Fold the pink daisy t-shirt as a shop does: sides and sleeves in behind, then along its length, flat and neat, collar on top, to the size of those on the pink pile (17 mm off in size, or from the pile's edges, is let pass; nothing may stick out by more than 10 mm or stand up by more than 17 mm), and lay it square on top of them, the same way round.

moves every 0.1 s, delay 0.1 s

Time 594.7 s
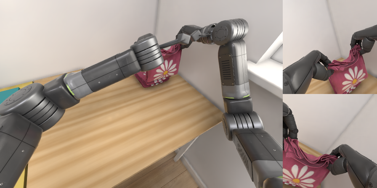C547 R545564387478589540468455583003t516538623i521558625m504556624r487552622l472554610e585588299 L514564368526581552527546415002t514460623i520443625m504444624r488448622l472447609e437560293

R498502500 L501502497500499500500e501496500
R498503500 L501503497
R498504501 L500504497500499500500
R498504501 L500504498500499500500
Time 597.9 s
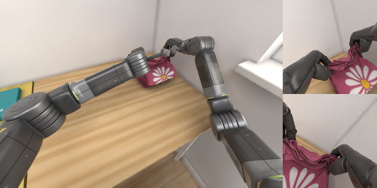C547 R536584402480590538467457584003t516538623i521558625m504556624r487552622l472554610e575591300 L506584381526583548529541414002t514460623i520443625m504444624r488448622l472447609e436567292

R498500501
L498499500
R499498499 L499499499
hold
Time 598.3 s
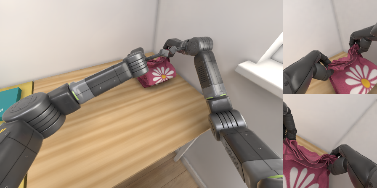C547 R535585403480590538467457584003t516538623i521558625m504556624r487552622l472554610e575591301 L506585382527584548528541413002t514460623i520443625m504444624r488448622l472447609e435567291

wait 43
R498499500 L498499500
R498499502499500500500 L497499502499500499500
R497499503 L496500504
R496499504 L496500505
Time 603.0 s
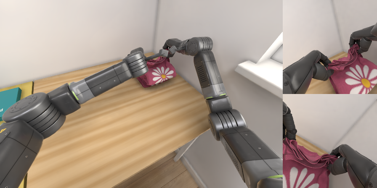C547 R535585403480590538467458584003t516538623i521558625m504556624r487552622l472554610e574590301 L505585383527584548529540413002t514460623i520443625m504444624r488448622l472447609e435567291

R496500504 L496500505
R496501505 L496500505
R496501505 L495501506
R495501505499501500500 L495501506
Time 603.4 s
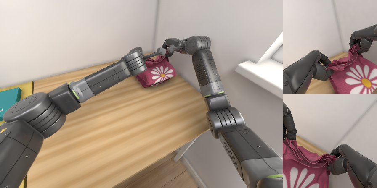C547 R534586405480591537467458584003t516538623i521558625m504556624r487552622l472554610e573589302 L504586385527584547529540413002t514460623i520443625m504444624r488448622l472447609e436567291

R495501505 L495502506
R495501506 L494502506499500499500
R495502506 L494503506
R496502506499500499500 L494503506
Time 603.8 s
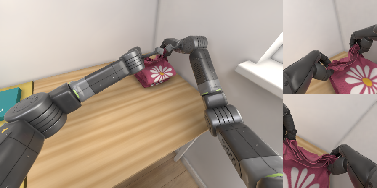C547 R533587408480591536467459585003t516538623i521558625m504556624r487552622l472554610e571588303 L502587388527584547529539413002t514460623i520443625m504444624r488448622l472447609e436567292

R496503505 L495503506
R496503505 L495503506500501500500e502497501
R496504505 L495503506
R496503505499500500500 L494504506
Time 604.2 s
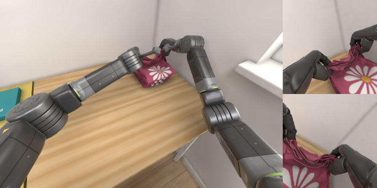C547 R531589411481592535467460586003t516538623i521558625m504556624r487552622l472554610e569586305 L501589391528584546529539412002t514460623i520443625m504444624r488448622l472447609e437567292

R496504504 L495504505499500500500
R496504504 L496505505
R496505503499500499500 L496504504
R497504503 L496504503e502497501
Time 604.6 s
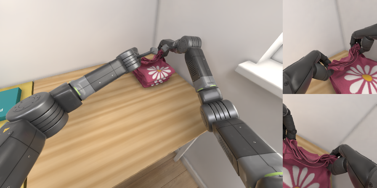C547 R530591413481592534467461586003t516538623i521558625m504556624r487552622l472554610e567584306 L499591393528585545528538412002t514460623i520443625m504444624r488448622l472447609e438567292

R497503502 L497504503e501494502
R497503502 L497503503e501493502
R497503502499500500500 L497503502499500499500e502495501
R498502501 L498502501e502495501
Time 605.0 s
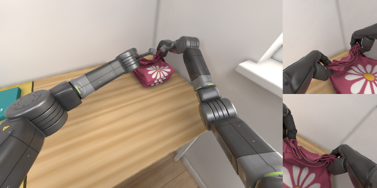C547 R529593414481592534467462586003t516538623i521558625m504556624r487552622l472554610e565583306 L498593395528585545528538412002t514460623i520443625m504444624r488448622l472447609e438565292

Le502497500
R499500499
hold
hold
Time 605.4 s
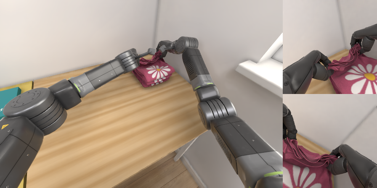C547 R529594415481593533467463587003t516538623i521558625m504556624r487552622l472554610e565583307 L498594395529585545528537411002t514460623i520443625m504444624r488448622l472447609e438564292

L499499499
hold
R499499499 L499500500
R498501500 L498501500e502496501
R498502501500500499500 L497502502500501500500e503494501
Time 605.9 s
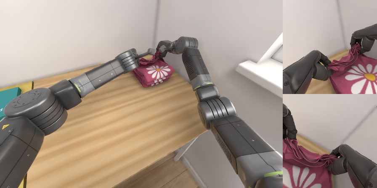C547 R529594415481593533467463587003t516538623i521558625m504556624r487552622l472554610e564582307 L498594396529585544528537411002t514460623i520443625m504444624r488448622l472447609e438564292

R497503502 L496502503e503494501
R497503502499500499500 L496503503e505498501
R497504503 L497504503e505500501
R497503503 L496504504e506502501
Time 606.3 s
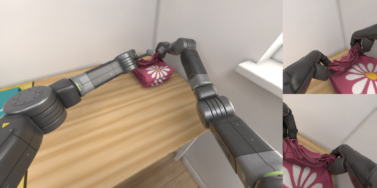C547 R528596416482593532466464587003t516538623i521558625m504556624r487552622l472554610e563582307 L497596397529585544528537411002t514460623i520443625m504444624r488448622l472447609e438562293

R496505503 L496505504
R496505503 L496505503499500500500
R497505502499500499500 L496506503
R498505502 L496506503
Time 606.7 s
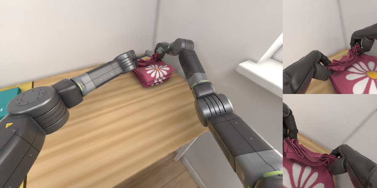C547 R527598418482593532466464587003t516538623i521558625m504556624r487552622l472554610e561580308 L496598399529585543527536411002t515460623i520443625m504444624r488448622l472447609e440563293

R497505502 L497506503
R497505502 L497505502499500500500
R497505501499500500500 L497505502
R498504501 L497504502
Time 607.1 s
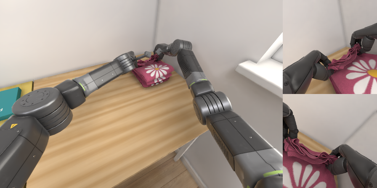C547 R526601419483594531466465587003t516539623i521558625m504556624r487552622l472554610e559578309 L495601401529586543528535411002t515460623i520442625m504444624r488448622l472447609e442564293

R498504501 L498504501
L497503500
hold
L498502500r500501500
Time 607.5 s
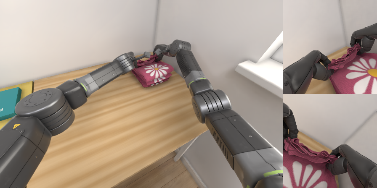C547 R526601420483594530466466587003t516539623i521558625m504556624r487552622l472554610e558577310 L494601402530586543527535410002t515460623i520442625m504444624r488448622l472447609e443564293

hold
hold
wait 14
R499501500501500500500t502522491i499486495m501494498l500501500 L498501500t503478490i500515494m500505498r500499500l500499500
R499501501502500501500t501511496i500493498m501498499r500504500l500504500 L497500501502500501500t501489496i501508497m500501499r500495500l500496500
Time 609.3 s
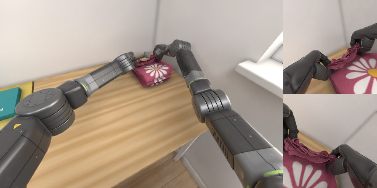C547 R526601420483594530466466587003t516539623i521558625m504556624r487552622l472554610e558577310 L494601402530586543527535410002t515460623i520442626m504444624r488449622l472447609e443564293

R499500501503500502500t499498500i500500499m500503500r500508500l501506499 L497500502503500502500t500503500i501500499m500497501r500493500l500493500
R499499501503500502500t499495501i501502500m500504501l500507500 L498500502503500502500t500506501i501499500m500497501r500492500
R498499501503500501500t499491501i500505500m500507501r500508500l500509500 L499499502503500502500t499510501i500496500m500493501r500492500l500494500
R498499501503500501500t499493501m500504500r500504500l500505500 L499498502503500502500i500498500m500496500r500496500l500496500
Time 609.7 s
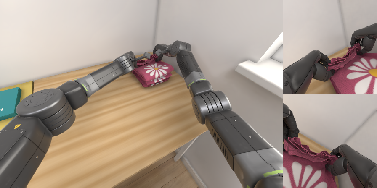C547 R525601421481592533466462586010t516535624i521560625m504560625r487560622l472561609e558578310 L494601403528585545527538412008t516464624i521440626m504441625r488441622l472440609e444564293

R498499501503500502500t499490501i500507500m500505500r500506500l500506500 L499498501504500502500t498511501i500494500m500494500r500494500l500493500
R499499501503500502500i500502500m500501500r500502500l500503500 L499498501i500498500m500498500r500497500l500496500
R499499501503500502500t500489500i500504500m500505500r500505500l500506500 L499498501503500502500t498512500i500495500m500495500r500494500l500494500
R499499500503500501500i500501500m500502500r500503500l500503500 L499498501503500502500i500498500m500498500r500497500l500497500
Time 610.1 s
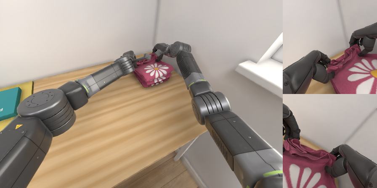C547 R525600422479590537467458585022t515528624i521566625m504565625r487565622l472567609e558579309 L493601404526584548526542413020t516471624i521435626m504435625r488435622l472433609e444565293

R499499500503500501500t499489500i500504500m500505500r500506500l500505500 L499498501504500502500t498513500i500495500m500495500r500495500l500494500
R499499500504500501500t499490500r500504500 L499498500504500501500l500496500
R499499500504500502500t499488500i500505500m500505500r500505500l500505500 L499498500503500502500t498513501i500495500m500495500r500495500l500495500
R499499500503500502500 L499498500503500502500m500496500r500496500
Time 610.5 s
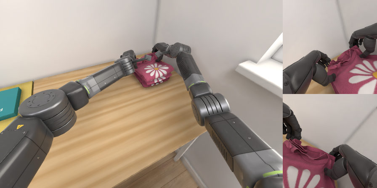C547 R524599423477588541468453583034t515521624i521570625m504570625r487571622l472573609e559580309 L493600405524582552525547415033t515479623i521430626m504430625r488430622l472427609e444565292

R500498500503500502500t500488500i500505500m500505500r500504500l500505500 L499498501503500502500t498513500i500495500m500495500r500495500l500495500
R499498500503500501500m500504500r500503500 L499498500504500502500
R499499500503500501500t500489500i500505500m500505500r500505500l500505500 L499498500t498513500i500495500m500495500r500495500l500495500
R499498500503500502500t500489501i500504500m500504500 L499498500503500502500
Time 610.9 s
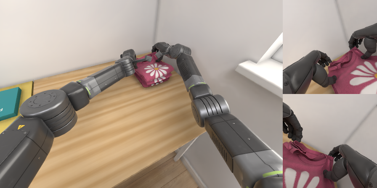C547 R524598424475586544469449581046t515514623i521576625m504576625r487576622l472578609e559581308 L493598406522580556524551417045t515485624i521425626m504425625r488424622l472422610e445565292

R499499500503500502500t500489500i500504500m500504500r500505500l500504500 L499498500503500502500t498513500i500495500m500495500r500495500l500495500
R499499500503500502500t500490500i500504500m500504500r500504500l500504500 L499498500504500502500i500497500r500497500l500497500
R499499500503500501500t499490500i500504500m500504500r500504500l500504500 L499498500504500501500t498513499i500495500m500496500r500496500l500496500
R499499499503500501500t499490500i500505500m500505500r500504500l501504500 L499498500503500501500t498512499i500496500m500496500r500496500l500496500
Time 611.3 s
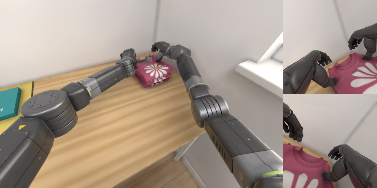C547 R524597425473584548470446579056t515509624i521580625m504580626r487581622l472583609e558581308 L493597407520579558523554419055t515490624i521420626m504420625r488419622l472417610e445565292

R499499499503500501500t499490500i500504500m500504500r500504500l501502500 L499498500503500502500t498512499i500495500m500495500r500495500l500495500
R499499499503500502500l500502500 L499498500503500502500
hold
R499501499t499494499l500501500 Lt498506500
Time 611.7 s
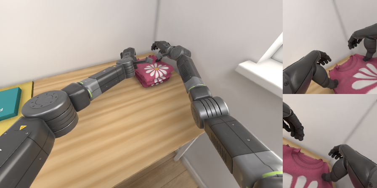C547 R524596426471581551472442576066t515505624i521585625m504585626r487585622l472587609e559582308 L492596408519576562522558421067t515496624i521415626m504414625r488414622l472411609e446566292

Rt499495499 Ll500498499
R499501498t499496500 Lt498504500
Rt499497500 Lt497504500
Rt499498500 Lt497503500
Rt500498500 Lt497503499l499498499
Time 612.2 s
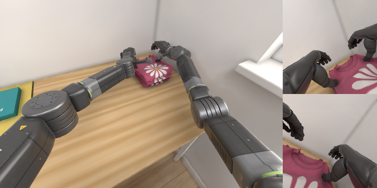C547 R524596426471581551472442576065t515505624i521585625m504585625r487586622l472588609e558582308 L493596408519576562522558422066t515495625i521414626m504414625r488414622l473413610e445566293

Rt500499500 L499501499t497502499
Lt498502499
Rt500499500 Ll500498499
Rt500500499i500499500 Lt499500500i500501500m500501500r500501500l500497499
R499499498t500502500m500499500r500497500l500497500 L499498499t500496500r500505500l500502499
R499496498500500499500t500509500i500495500m500497499r500494500l500493500 L499496498t500489500i500504500m501503500r500506500l499503499
R499493498499500499500t500502500i500499500m500499500r500498500l500499500 L499493498500501500500t500498500i500500499m501500500r500501500l499498499
R500491498t500509500i500495500m500497500r500496500l500496500 L499491497t500491500i500505500m500503500r500504500l499502498
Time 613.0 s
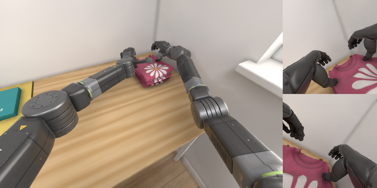C547 R524596426472581551472442577060t515508624i521583625m504584625r487583622l473584609e558583307 L492596408519577562522558421060t515490624i521416626m504415625r488418622l473418611e445566292

R500489497499500499500t500501500i500499500m500499500r500501500l500502500 L500488496499501500500t500501500i500501500m500502500r500499500l500498499
R500488496498500499500t500506500i500497500m500498500r500496500l500496500 L500488496t500499500i500502500r500501500
R500486495498500499500t500499500i499500500m500498500r500500499l500501500 L500487496499501499500i500501500m500502500l500499500e498490501
R501487495497500499500t500501500i500498500r500499500l500499500 L500488495498501499500t500498500i500502500m500502500r500502500l500502500e496490501
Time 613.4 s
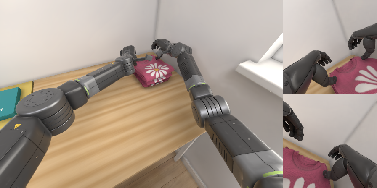C547 R524593425473583549471444578052t515514624i521580625m504582625r487581622l472583610e559581308 L493593407519577561521557421053t515487624i521419625m504418625r488419622l473416609e443564292

R502487494497500498500t500502500i500498500r500496500l500496500 L499487493498501499500t500496500m500501500l500503500
R502487494497500498500t500508500i500495500m500499500r500498500l500497500 L499487492497501500500t501489499i500505500m500503500r500503500l500503500
R502486493498501498500t500501500i500499500 L497487491498501500500t500499500i500501500m500501500
R502487492498501499500t500507499i500495500m500497500r500499500l500499500 L498487490498502500500t500493499i500505499m500504499r500502500l500502500
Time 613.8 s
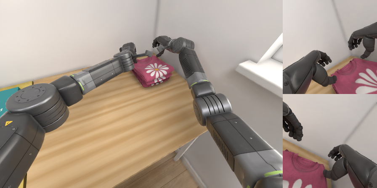C547 R525589423474585546470448580047t515517624i521577625m504580625r487577622l472579610e560579308 L493588405521579558520555419047t515482624i521421625m504420625r488421622l473419609e440560293

R502488491497500499500t500499500i500499500m500499500r500499500l500500499 L498489489498502499500t499503501i500501500m500502500l500501500
R502489492497500498500t500501500i500498500r500498500l500499500 L499489489497501499500t500498500i500501500m500501500r500502500l500502500
R502490493t500498500i500501500m500497500r500499500 L498491490t500493499i500504500m500502500
R502492493499500499500t500499500l500499500 L499492491498501500500t500501500i500501500
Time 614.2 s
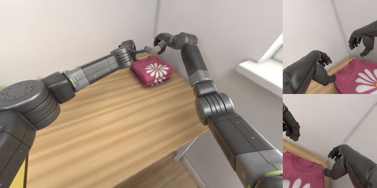C547 R526584421476587543470451582042t515520624i521575625m504578625r487576622l472578609e562579309 L492584401522580555519552417042t515481624i521424625m504423625r488423622l473421609e435558293

R501495495 L498494494m500502500
R500496497499500500500
hold
hold
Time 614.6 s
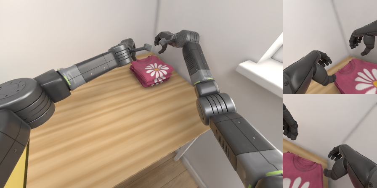C547 R527583419477588542469452582041t515519624i521575625m504575625r487576622l472577609e562579308 L492582399523581554518551416040t515481624i521425625m504425625r488424622l472422609e433556292

hold
R499499498
R498499497 L499499497 B501499500
R498499496 L498499496 B502497500
R497499495 L497499495 B503496501
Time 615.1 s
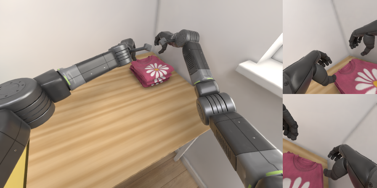C547 R527583419477588542469453583041t515519624i521575625m504575625r487576622l472577609e562579309 L492582399523581554518551416041t515481624i521425625m504425625r488424622l472422609e433556292

R497499493 L496499494 B504495501
R495498492 L495499492 B505494501
R494498490 L493499491 B506492501
R494499489 L494499490500501499500 B507491502
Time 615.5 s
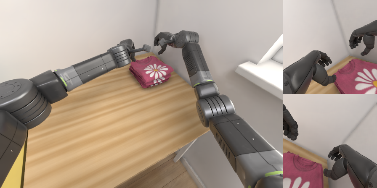C547 R526582417477588542469453583041t515519624i521575625m504575625r487576622l472577609e563581308 L491582397523581554518551416041t515481624i521425625m504425625r488424622l472422609e430557292

R494499488 L493499489e487498497 B508490502
R493499488500501500500 L492499488 B509489502
R491498487 L491498488 B510489501
R491498486 L491499487 B510488502
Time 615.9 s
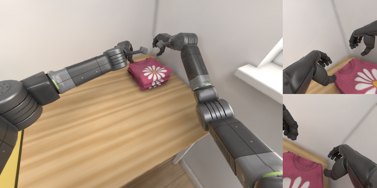C547 R523583414477588542470453583041t515519624i521575625m504575625r487576622l472577609e563585306 L488583394524581554518551416041t515481624i521425625m504425625r488424622l472422609e425557291

R491499486 L491499487 B510487502
R491499485 L491499485500501500500 B510487502
R491499484 L492498485 B511487502
R491499485500501500500 L490499485 B511487502
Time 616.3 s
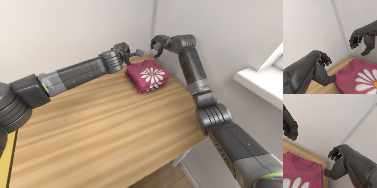C547 R520583408477588542470453583041t515519624i521575625m504575625r487576622l472577609e563589304 L485583389524581554518551416041t515481624i521425625m504425625r488424622l472422609e419557289

R490498485 L490499486 B511486503
R491499486 L491500486 B510487502
R491498485 L491499486500501500500 B510487502
R492499486 L492499487 B510488502
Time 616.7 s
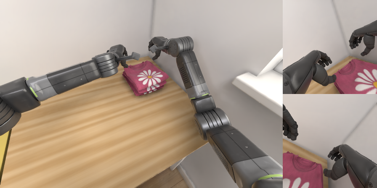C547 R517583403478588542471453583041t515519624i521575625m504575625r487576622l472577609e563592302 L482583384524581553517550415041t515481624i521425625m504425625r488424622l472422609e413558286

R492498487 L491498488 B509488502
R492499488 L492499488e489497495 B508489502
R493499488500501499500 L492499489 B508490501
R494498489 L494498490 B507492501
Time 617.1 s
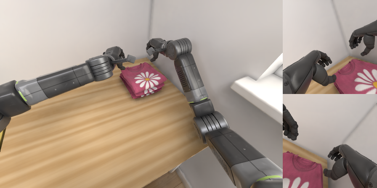C547 R514583398478588542471453583041t515519624i521575625m504575625r487576622l472577609e563595300 L479583379525581553517550415041t515481624i521425625m504425625r488424622l472422609e408558284

R494499491 L494499492 B506493501
R495499492 L495499492500501500500 B505493501
R496499493 L495498493 B505494501
R498498495 L497499495 B503496501
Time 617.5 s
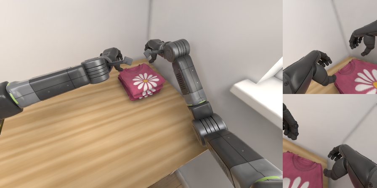C547 R512583395479588542471453584041t515519624i521575625m504575625r487576622l472577609e562597299 L477583376525581553516551415041t515481624i521425625m504425625r488424622l472422609e405558282

R498499497 L499499497 B502498501
R498498497 L498499497
hold
hold
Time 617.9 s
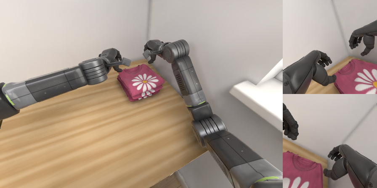C547 R511583394479588542471453583041t515519624i521575625m504575625r487576622l472577609e562597299 L476583375525581553516551415041t515481624i521425625m504425625r488424622l472422609e403558281

hold
hold
R499499500499499500500i500499500m500499500 L500499500499502501500r500501500l500501500
R498499501498498499500m500501500r500499500l500499500 L499499501498504501500
R498500502498498499500t500504500i500497500m500499500 L498499503497506502500t500495500i500502500m500501500l500501500
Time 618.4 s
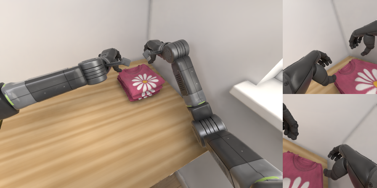C547 R511583394479588542471453584041t515519624i521575625m504575625r487576622l472577609e562597299 L476583375525581552515550415041t515481624i521425625m504425625r488424622l472422609e403558282

R498500502497497498500t500501500i500499500r500499500 L498499503497507502500t500499500i500501500r500501500l500501500
R497501502497497498500t500504500i500497500m500498500 L498499504497508503500t500495499i500502500m500501500
R497500502497497498500t500499500i501500500m500501500r500499500l500499500 L499500504496508503500t500501500i500499500m500499500l500501500
R496501502496497499500t500499500i500501500m500499500 L499500505496508503500i500500501m500501500
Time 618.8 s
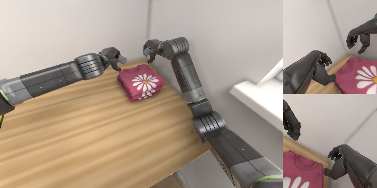C547 R510583395479590538467457584037t515521624i521573625m504574625r487575622l472577609e561594301 L475583376527584547506547412037t515478624i521427625m504426625r488426622l472423609e402555281

R496502503496497498500t500499500i500501500r500499500 L500500505496509503500i500499500m500499500r500501500l500501500
R496502504496496498500 L499501505496509503500i500501500m500502500
R496503504495496498500m500501500r500499500l500499500 L499501505495509504500t500499500l500501500
R496502503495496498500t500504500i500497500m500499500 L500502506495509504500t500496500i500503500m500501500
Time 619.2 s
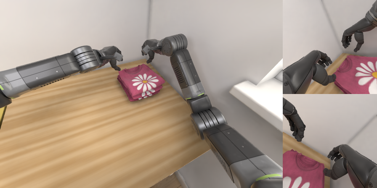C547 R508585396480593532462462585038t515521624i521573625m504573625r487574622l472576609e560591303 L475584378528588538494542409038t515479624i521426625m504426625r488426622l472424609e403550282

R496502503495497497500t500501500i500499500r500499500 L500502506496510504500t500499500i500501500m500501500r500501500l500501500
R495503504496497497500t500505500i500497500m500498500 L501503506496509504500
R495503504495497497500t500499500i500500499r500499500l500499500e497485507 L500502506496509504500m500501500l500501500
R495504504495497498500t500499500i500501500e497485507 L501503506496508505500
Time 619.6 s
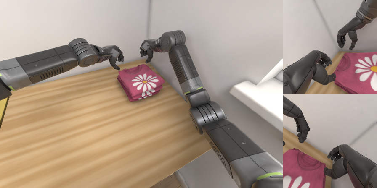C547 R507586398482595525457470585034t515523624i521571625m504572625r487573622l472575609e558587306 L475585381528591529480535409035t515478624i521428625m504427625r488427622l472425609e406546283

R496504504495497498500i500501500m500499500r500499500 L502503507496508505500m500499500r500501500l500501500e516498507
R495505503495497498500 L504503507496508505500t500495499i500503499m500501500e519501509
R494504503496497497500m500501500l500499500 L504504507496508504500t500499500i500501500r500501500l500501500e520505509
R495505503496498497500t500505500i500498500m500499500 L505506507496507504500t500496500i500502500
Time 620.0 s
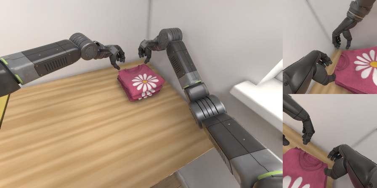C547 R505589399484597517453477585034t515522624i521572625m504571625r488572622l472574609e556581308 L475587384525595521468528410034t515477624i521429625m504427625r488428622l472426609e412545286

R495504503496498497500t500501500r500499500 L505506507497506504500t500501500m500501500r500501500l500501500
R495505502496498498500t500505499i500497500 L506506506497506504500t500497500
R496505502496498498500t500499500i500499500m500499500l500499500 L506506506498506504500t500501500m500501500l500501500
R496505502496498498500 L506506506498505504500
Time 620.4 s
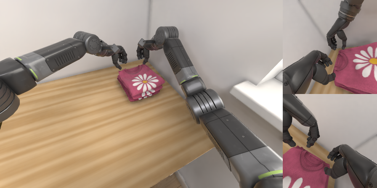C547 R503591401487599511450484585030t515525624i521570625m504570625r488571622l472573609e553576310 L477590386521597514459522412030t515475624i521430625m504429625r488429622l472427609e419548289

R496504502497499498500m500501500r500499500 L506507505498505504500m500501500r500501500
R496504501497499498500m500499500 L506505505498504503500
R497504501497499498500m500501500l501499500 L506504504498503503500i500501500m500501500l500501500
R497503500498499498500t500504500i500498500m500499500 L505504504498503503500t500496500i500502500
